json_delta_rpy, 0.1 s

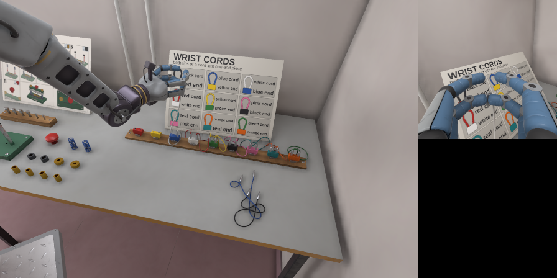R 877 398 253, 93 37 -1, 37 -92 -11, 15, tips 19 -11 141, 18 20 144, -18 8 130, -18 -8 130. Camera 601 -259 622, 38 63 -67, 87 -49 3

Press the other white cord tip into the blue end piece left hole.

{"arm": {"position": {"x": -3.9, "y": -0.2, "z": -24.6}, "rotation": {"roll": -0.2, "pitch": -1.7, "yaw": -1.1}}}
